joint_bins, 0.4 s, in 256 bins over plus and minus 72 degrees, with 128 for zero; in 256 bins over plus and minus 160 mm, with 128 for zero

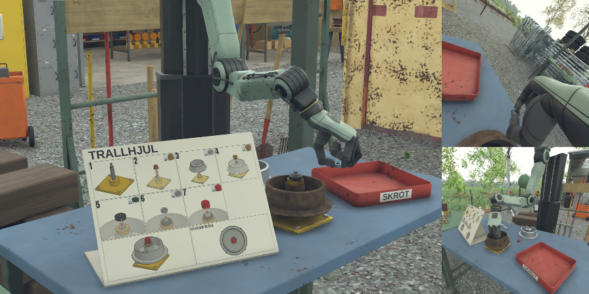R joints -10 18 83 29 -75 -49, 626 208 147, 0 2 -100, 53 85 2, 5, tips 22 38 128, 24 71 130, 8 54 76, -14 52 67. Torso joints 827. Base. Camera 2029 -529 614, -93 27 -25, 28 96 0

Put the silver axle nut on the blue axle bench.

110 125 126 95 151 185 0 128 128 128 128 128 128 128 128 128 128 128 128 128 128 128 128
